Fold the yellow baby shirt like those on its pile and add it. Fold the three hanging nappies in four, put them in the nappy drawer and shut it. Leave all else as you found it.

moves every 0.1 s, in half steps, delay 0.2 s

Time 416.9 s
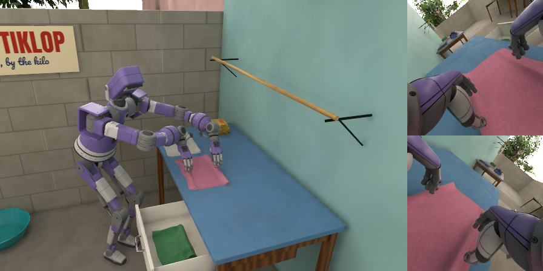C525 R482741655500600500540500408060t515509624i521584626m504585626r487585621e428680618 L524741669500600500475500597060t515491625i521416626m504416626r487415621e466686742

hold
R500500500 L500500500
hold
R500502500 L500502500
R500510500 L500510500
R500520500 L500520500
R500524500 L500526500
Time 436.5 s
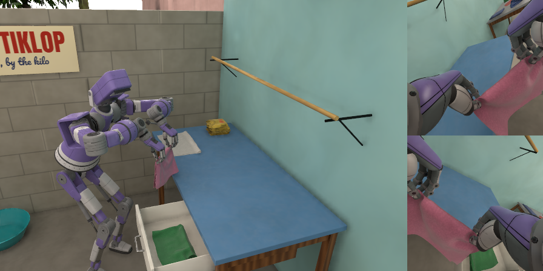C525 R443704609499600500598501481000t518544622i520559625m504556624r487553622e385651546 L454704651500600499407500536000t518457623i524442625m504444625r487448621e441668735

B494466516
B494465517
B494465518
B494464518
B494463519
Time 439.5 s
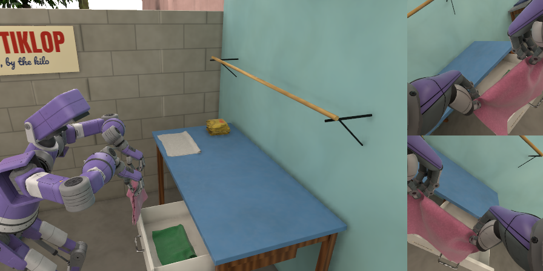C525 R425704537499600499597501524000t518544622i520559625m504556624r487553622e399651456 L419704579500600499400500494000t517457623i524442625m504443625r487448621e372668651

B495469516
B495469515
B495470515
R499500498502500499500 B495471514
B495472514
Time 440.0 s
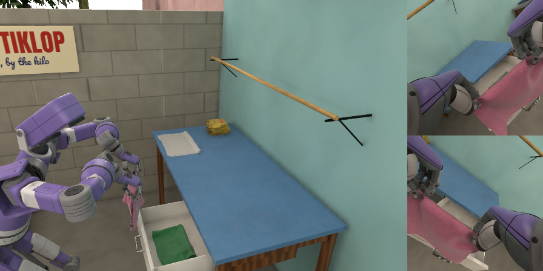C525 R426704526499600499595501530000t519544622i520559625m504556624r487553622e404651444 L417704568500600499401500487000t517457623i524442625m504443625r487448621e365668637

B495475513
B496476512
R501500502 B496477511
B496479511
B497481510
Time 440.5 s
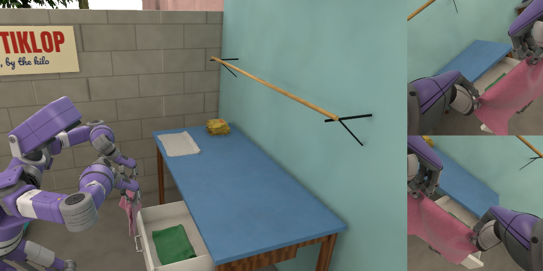C525 R426704518500600500594500535000t519544622i520559625m504556624r487553622e409651434 L415704559500600499402500482000t517457623i524442625m504443625r487448621e360668625

L498500501 B497482509
B497483508
B497485508
B498487507
B498489506
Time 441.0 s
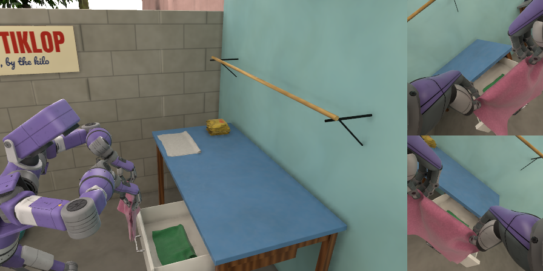C525 R427704511500600500592500538000t519544622i520559625m504555624r487553622e413651426 L414704552500600499402500479000t517457623i524442625m504443625r487448621e357668615

B498490505
B499492504
B499494503
B499496502
B499497501
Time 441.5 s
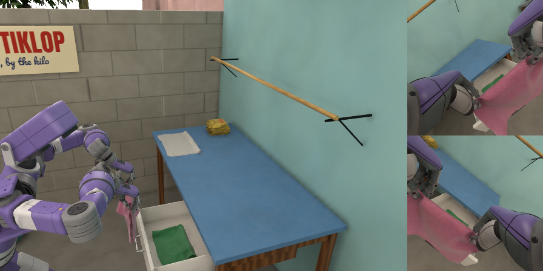C525 R427704508500600500592500540000t519544622i520559625m504555624r487553622e415651423 L414704549500600500403500477000t517457623i524442625m504443625r487448621e355668611

hold
hold
hold
hold
hold
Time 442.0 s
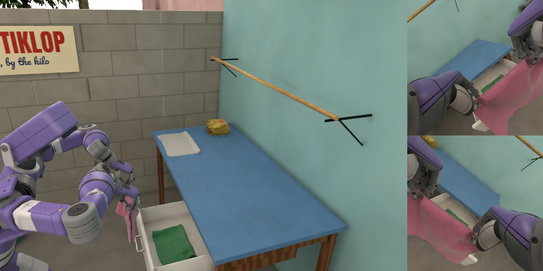C525 R427704508500600500592500540000t519544622i520559625m504555624r487553622e415651422 L414704548500600499403500477000t517457623i524442625m504443625r487448621e355668610

hold
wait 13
R498504501 L498504501
R497508500 L497508500
R496512501500500503500 L494512499500500503500
R493518501498500504500 L493518501
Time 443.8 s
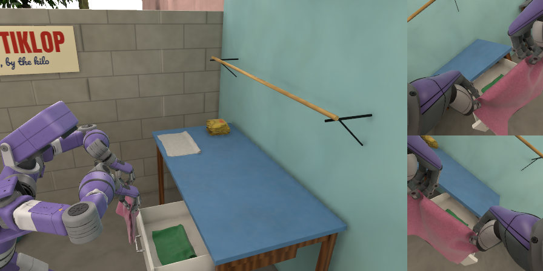C525 R427705508500600500592500540000t519544622i520559625m504555624r487553622e415651422 L413705548500600499403500477000t517457623i524442625m504443625r487448621e355668610

R491522502498498504500 L491524502499498506500
R491526502498498504500 L491528502
R491528502 L491528502500498503500
R494530502500500503500 L491530502500500503500
R494530502m501493497 L493530501500500503500
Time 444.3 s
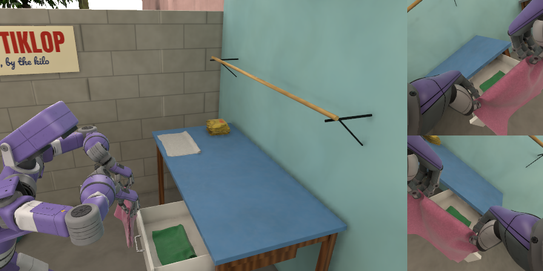C525 R425711508497600499591504541000t519544622i520559625m504555624r487553622e417654424 L411711549496600499403496476000t517457623i524442625m504443625r487448621e354671610

R496530501498500501500 L496530498
R497530500 L499530498
R500532500e503510500 L500532500
R503534500 L501534502
R503536500 L501536502
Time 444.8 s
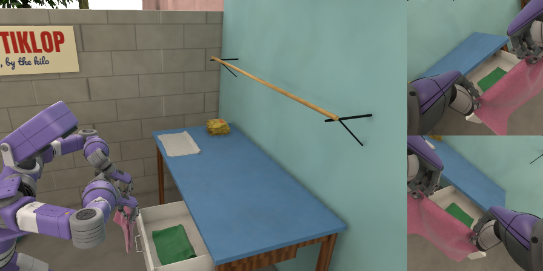C525 R424720508495600498591505541000t519544622i520559625m504555624r487553622e417659425 L410720549495600499403495476000t517457623i524442625m504443625r487448621e353676610

R503534500 L501534502
R501532502 L501534502e497510500
R501528502 L504528502
R503524500 L504522502
R507518502 L507518502
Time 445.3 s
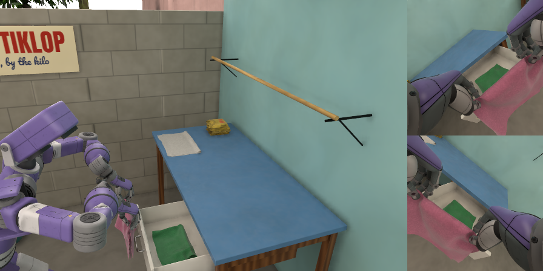C525 R425729508495600498591505541000t519544622i520559625m504555624r487553622e418664426 L411729549495600499403495476000t517457623i524442625m504443625r487448621e352680610

R511514504 L511514504
R516510505 L516510505
R522508508502500499500 L520508507
R527508509 L527508509500500497500
R531506511500500497500e503496508 L531508511
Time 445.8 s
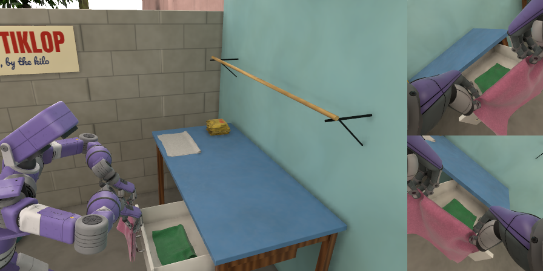C525 R428732510495600498591505541000t519544622i520559625m504555624r487553622e418666427 L414732550495600499403495476000t517457623i524442625m504443625r487448621e352681610

R534506512500500497500e503496508 L534506512500500497500
R537506512502500496500e503500510 L537506515
R538506513 L538506513500500497500
R538506513 L538506513
R538506513500500497500 L538506513502500496500
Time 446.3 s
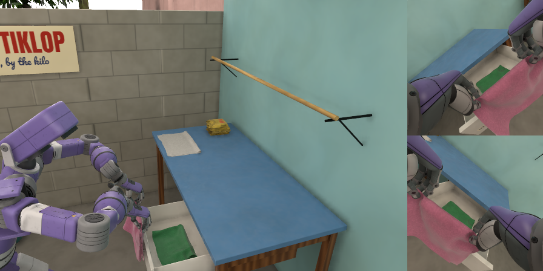C525 R437734512498600499591503541000t519544622i520559625m504555624r487553622e419666429 L423734553497600499403497476000t517457623i524442625m504443625r487448621e354682608

R535508513502500496500 L535508513
R534510512 L534508512500498497500e511496494
R531512511503500498500 L531510511499500496500
R529514511 L529514511
R526516510500500497500 L526520510500500497500
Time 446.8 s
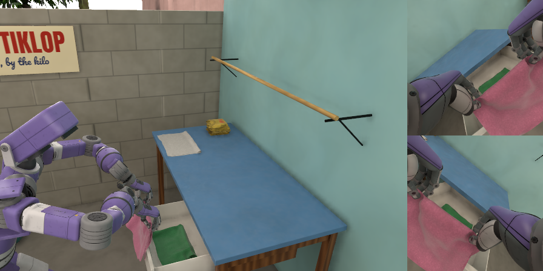C525 R447736516499600499591501541000t519544622i520559625m504555624r487553622e420668432 L433736556499600500403499476000t517457623i524442625m504443625r487448621e357683606

R525520509500500497500 L526522510
R526526508502500496500 L525524509502500496500
R526528508e502510516 L523528507
R523530507 L525532509
R522532508502500496500 L525532509500498497500
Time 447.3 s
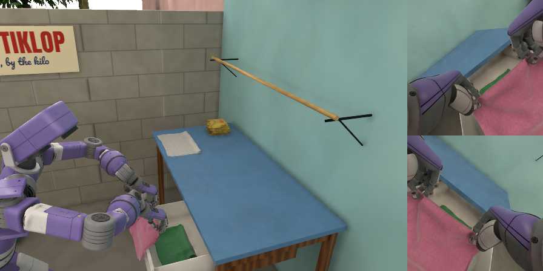C525 R455743519502600501591498541000t519544622i520559625m504555624r487553622e421671437 L440743559502600501403502476000t517457623i524442625m504443625r487448621e359686604

R522536508 L523534507
R522534508 L522534508502500496500
R522530508502500499500 L520532507
R520530507502500496500 L518530507500500497500
R519528505 L518528507
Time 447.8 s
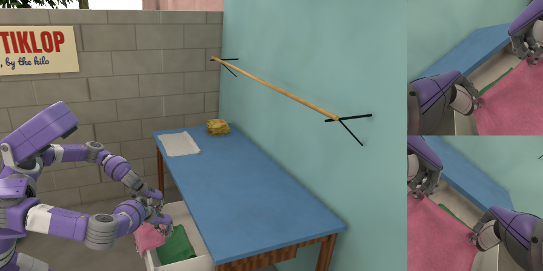C525 R460751521503600501591496541000t519544622i520559625m504555624r487553622e421676440 L446751561504600501403504476000t517457623i524442625m504443625r487448621e361689601

R516526505 L518526507500500497500e507508490
R515526506 L518526507e509506488
R515526506 L515524506e509508488
R514526505 L514526505
R514524505502500499500r500499500 L514526505
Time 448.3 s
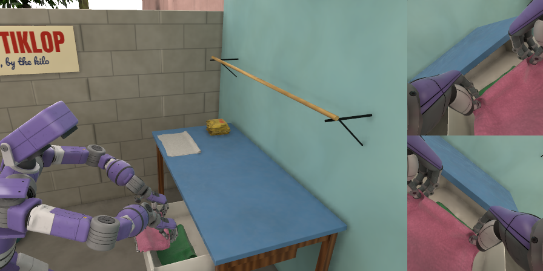C525 R465759523505600502591495541000t519544622i520559625m504555624r487553622e420682445 L452759563505600501403505476000t517457623i524442625m504443625r487448621e363693597

R514524505 L512524503500500497500
R514522505 L512522506
R514520505500500497500e499510518 L512520506
R514520505e498508517 L514520505
R514520505e498510517 L515520503
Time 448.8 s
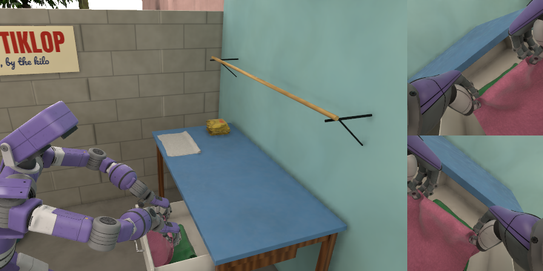C525 R469765524505600503591494541000t519544622i520559625m504555624r487552622e420685448 L455765565506600501403506476000t517457623i524442625m504443625r487448621e365696594

R515518506502500499500 L516518505500500497500
R518516507 L516516505
R518514507500500497500 L519514508500500497500
R519514505500500497500 L519514508500500497500
R520514507502500496500 L518514507502498496500
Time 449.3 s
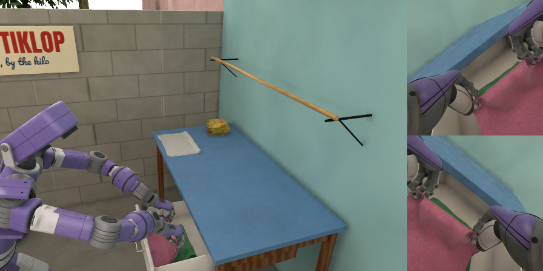C525 R474770525507600503591492541000t519544622i520559625m504555624r487552622e419689454 L460770566508600501403508476000t517457623i524442625m504443625r487448621e368698589

R520512507 L519512508
R518510507 L519510505500500497500
R515510506500500497500 L518508507
R514510505 L514510505500500497500
R515508506502500499500 L515508506
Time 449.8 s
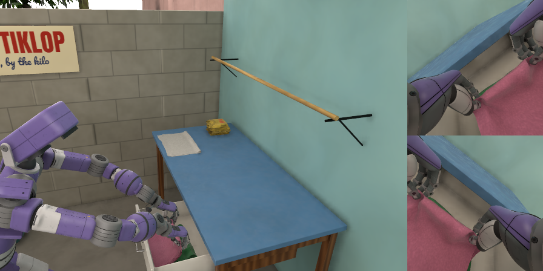C525 R479774527509600504591490541000t519544622i520559625m504555624r487552622e417692459 L465774568510600502403510476000t517457623i524442625m504443625r487448621e370700584

R516506505502500499500 L515508506
R516508505500500497500 L515506506502500499500
R514508505 L514506505
R512506506502500499500 L514506505500500497500
R512504503 L514506505
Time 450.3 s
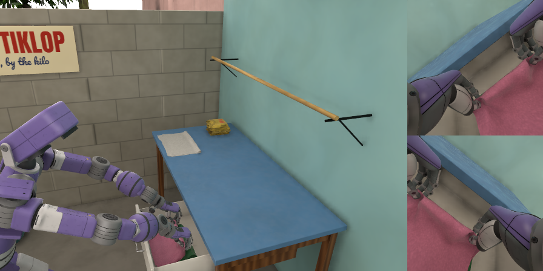C525 R483776528510599504591489541000t519544622i520559625m504555624r487552622e416693463 L468775569511599503404511476000t517457623i524442625m504443625r487448621e372701581

R511504501 L510506503
R507504502 L507504502
R504502502 L504502502
hold
hold
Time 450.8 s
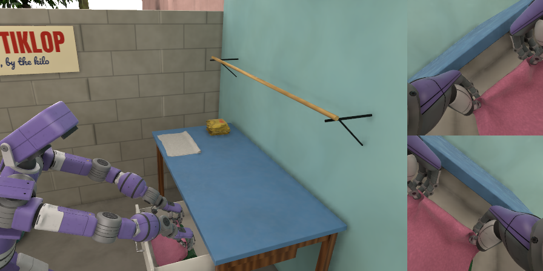C525 R485777529511599505591488541000t519544622i520559625m504555624r487552622e415695467 L471777570512599503404512476000t517457623i524442625m504443625r487448621e374701576

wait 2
R501504502 L501504502
R503510500500500497500 L503508500
R504514502 L503514500502500499500
R506516501 L504516502
R506514501500502497500 L506514501
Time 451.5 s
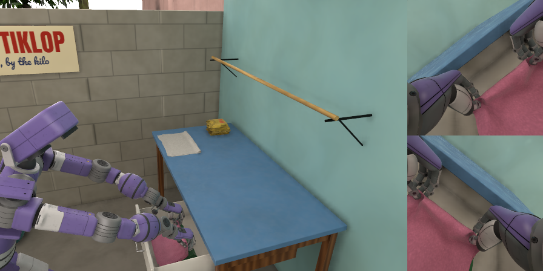C525 R486779529512599505590487541000t519544622i520559625m504555624r487552622e414697469 L472778570512599503404513476000t517457623i524442625m504443625r487448621e375702574

R504512502 L506510501500500497500
R504506502502500499500t499517492i500484495m500495498r500502500 L504504499t501481491i496515494m500507497r500499500
R504502502t497502499i500493498m500500499r500505500 L504502502t499496498i497506498m500501499r500495500
R506500501500500497500t496492502i501499500m500503501r500507500 L504500502502500499500t498507502i498500500m500498501r500493500
Rt496491502i500501500m500504501r500506500 Lt499509502i500499500m500498501r500494500
